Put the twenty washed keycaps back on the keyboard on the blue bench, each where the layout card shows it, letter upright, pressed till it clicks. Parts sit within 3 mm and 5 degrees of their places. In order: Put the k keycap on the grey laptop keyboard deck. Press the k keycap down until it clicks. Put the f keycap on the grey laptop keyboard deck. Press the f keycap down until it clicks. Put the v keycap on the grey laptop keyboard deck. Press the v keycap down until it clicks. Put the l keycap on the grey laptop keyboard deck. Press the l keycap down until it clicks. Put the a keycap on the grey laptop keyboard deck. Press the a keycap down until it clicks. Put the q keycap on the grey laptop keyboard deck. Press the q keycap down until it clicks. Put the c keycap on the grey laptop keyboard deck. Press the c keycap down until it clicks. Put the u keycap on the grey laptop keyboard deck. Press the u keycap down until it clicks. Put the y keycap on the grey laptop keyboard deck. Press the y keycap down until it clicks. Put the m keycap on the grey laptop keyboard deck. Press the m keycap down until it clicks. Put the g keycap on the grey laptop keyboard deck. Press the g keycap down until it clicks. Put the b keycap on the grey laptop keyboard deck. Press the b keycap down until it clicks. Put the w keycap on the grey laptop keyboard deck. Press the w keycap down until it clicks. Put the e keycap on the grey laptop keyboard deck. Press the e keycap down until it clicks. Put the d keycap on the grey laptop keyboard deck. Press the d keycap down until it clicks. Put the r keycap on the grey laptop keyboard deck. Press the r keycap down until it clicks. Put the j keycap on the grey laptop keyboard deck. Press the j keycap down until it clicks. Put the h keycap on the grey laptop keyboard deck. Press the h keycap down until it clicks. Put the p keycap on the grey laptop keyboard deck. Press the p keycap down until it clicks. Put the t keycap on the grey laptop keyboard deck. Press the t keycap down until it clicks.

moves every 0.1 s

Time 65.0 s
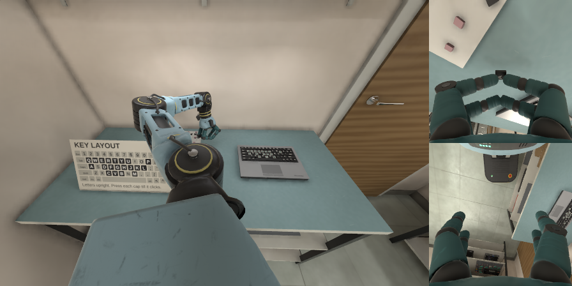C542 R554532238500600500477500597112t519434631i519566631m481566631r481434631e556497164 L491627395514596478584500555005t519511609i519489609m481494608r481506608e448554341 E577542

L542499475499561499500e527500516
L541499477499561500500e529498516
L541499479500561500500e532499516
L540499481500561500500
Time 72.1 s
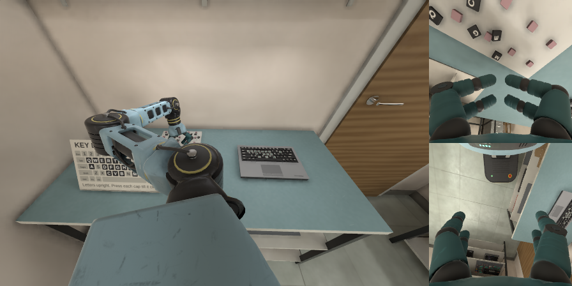C542 R554532238500600500477500597112t519434631i519566631m481566631r481434631e557497165 L450627381517596478581500559011t519514609i519486609m481486609r481514609e428556319 E577542

L437506509500453500500e495507489
L445509508500460501500e498509495
L460512506500471501500
L475512505501482501500
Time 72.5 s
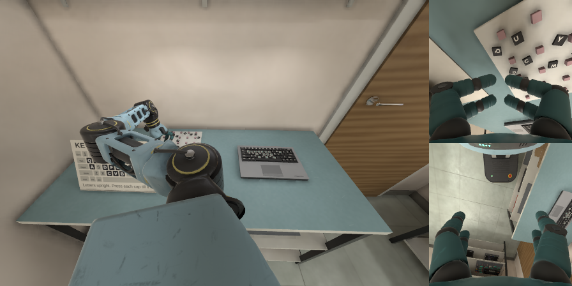C542 R554532238500600500477500597112t519434631i519566631m481566631r481434631e557498165 L431630384526596488541500591011t519514609i519486609m481486609r481514609e427559317 E577542

L488511503501491501500
L496509501
hold
L500502499
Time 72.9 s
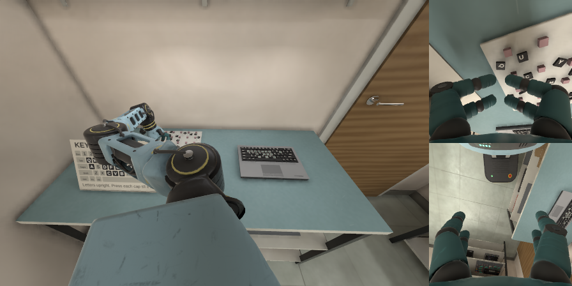C542 R554532238500600500477500597112t519434631i519566631m481566631r481434631e557497165 L427633385527596491534500594011t519514609i519486609m481486609r481514609e428561317 E577542

hold
hold
hold
hold
Le501492503
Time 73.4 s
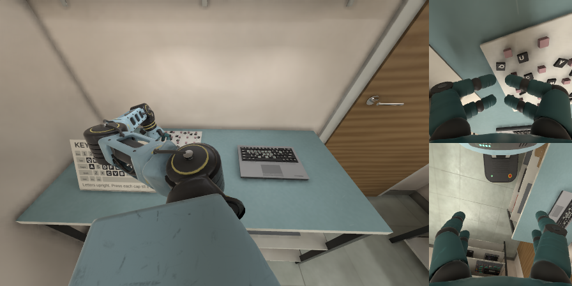C542 R554532238500600500477500597112t519434631i519566631m481566631r481434631e557497165 L427633385526596491534500594011t519514609i519486609m481486609r481514609e428561317 E577542

Le501486505
Le502481508
hold
hold
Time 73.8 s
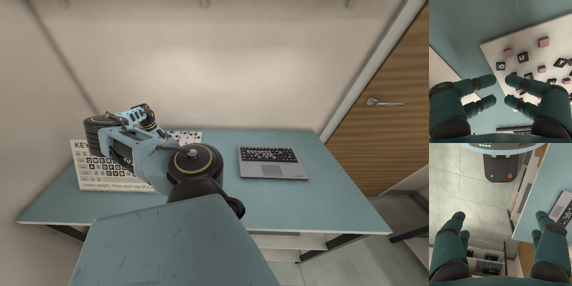C542 R554532238500600500477500597112t519434631i519566631m481566631r481434631e557498165 L427633385526596491534500594011t519514609i519486609m481486609r481514609e428556319 E577542

hold
hold
L501507499
L501514499
L501517499
